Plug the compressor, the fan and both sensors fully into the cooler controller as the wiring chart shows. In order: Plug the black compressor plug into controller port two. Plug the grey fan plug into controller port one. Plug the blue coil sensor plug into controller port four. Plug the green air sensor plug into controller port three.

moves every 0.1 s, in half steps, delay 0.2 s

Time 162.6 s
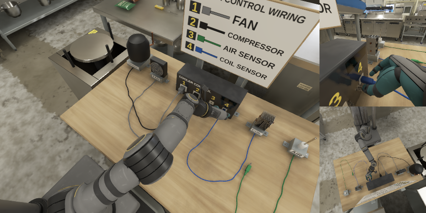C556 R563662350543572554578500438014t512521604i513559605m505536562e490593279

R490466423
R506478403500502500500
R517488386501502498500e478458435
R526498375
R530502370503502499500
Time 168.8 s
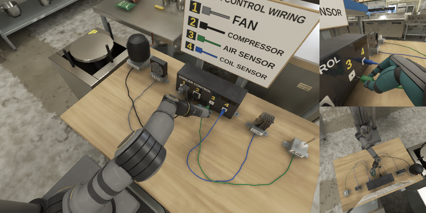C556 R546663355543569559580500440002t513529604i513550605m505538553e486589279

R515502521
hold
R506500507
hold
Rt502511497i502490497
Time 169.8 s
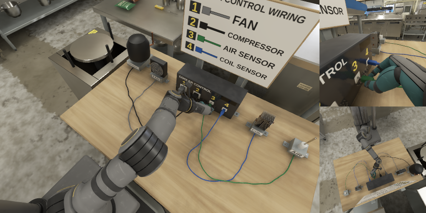C556 R549663358545569557578500438001t512530604i513550605m505538553e487592282

R507500516i507470483
R508500518t506530484
R507500520
R506500522
R508500523
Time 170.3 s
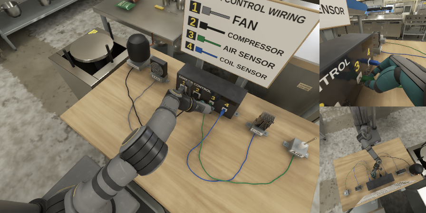C556 R550663359545569557578500438000t511532604i513550605m505538553e487593283

R507502524
R506502522
R507502520
hold
hold
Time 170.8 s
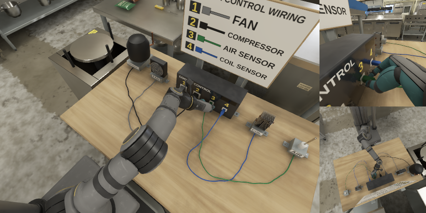C556 R550663361545569556578500437000t510532604i513551605m505538553e487595285

hold
R500502506
R496502499
R493502495
R493502495
Rt506529484i507469483
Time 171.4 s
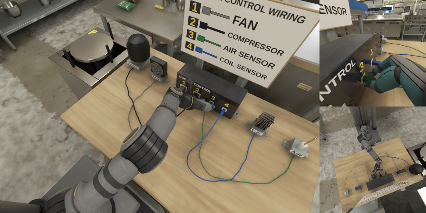C556 R550663361545569556578500437000t510533603i513551605m505538553e487595285

hold
hold
R497500501
R499500504t503522490i505476489
Rt501508497i502491497
Rt500499500i500501500
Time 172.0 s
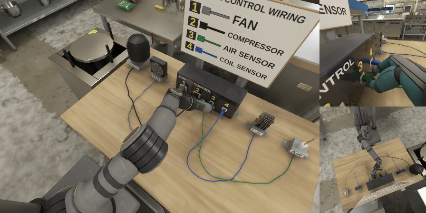C556 R550663361545569557578500438000t511532604i513551605m505538553e487594284

Ri500501500
Rt501498500i500501500
Rt501497500i500501499
Rt501492500i500504499m500500501
Rt501491500i500506499m500499504
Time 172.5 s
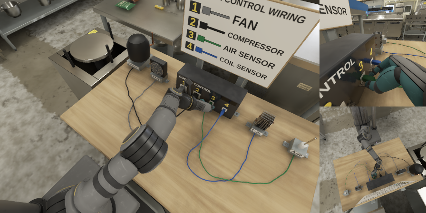C556 R550663361545569557578500438003t511531604i513555606m505538553e487594284

Rt501493501m500498506
Ri500501501m500499506
R501498498i500498501m500500505
R497492492m500500504
R489482485t500497500i500501500m500500502
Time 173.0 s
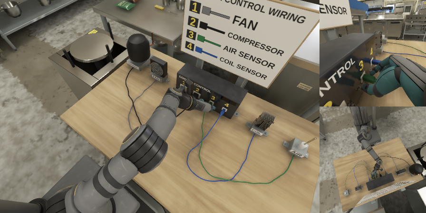C556 R550663361544569557579501438014t512521604i513561605m505536558e487594284

R479466472t501491500i500508500m500500501e491464473
R463452464t501486500i500513500e482448463
R443442460t500487500i500512500e469438460
R421436466e455432463
R398434475e443432469
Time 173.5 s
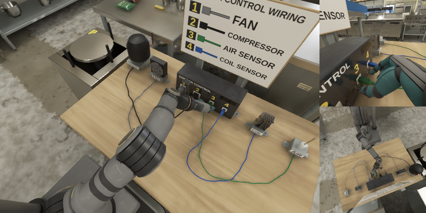C556 R547659358545569557579501438025t513514605i513566606m506536562e486589281

R383434479t500499500
R377436485
R382440488
R402450491
R429464493
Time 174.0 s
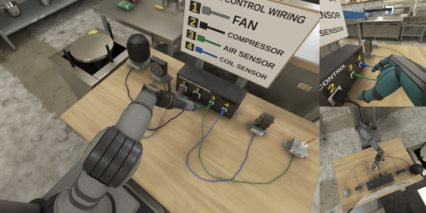C556 R526646352545569557579501438037t513505605i513573606m506536562e474575274

R460480497
hold
R496496500
hold
hold
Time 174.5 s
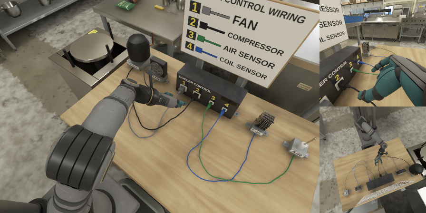C556 R512639351545569557579500438037t513506605i513573606m505536562e465569272

hold
hold
hold
hold
hold
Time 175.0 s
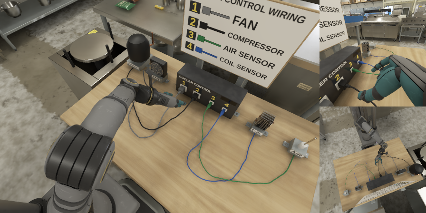C556 R512638351545569557578500438037t513506605i513573606m505536562e465569272

hold
hold
hold
hold
hold
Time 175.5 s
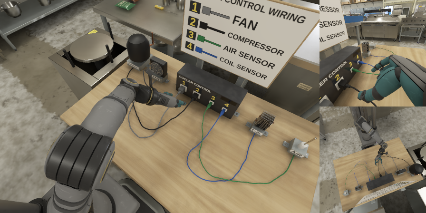C556 R512638351545569557578500438037t513506605i513573606m505536562e465569272

done
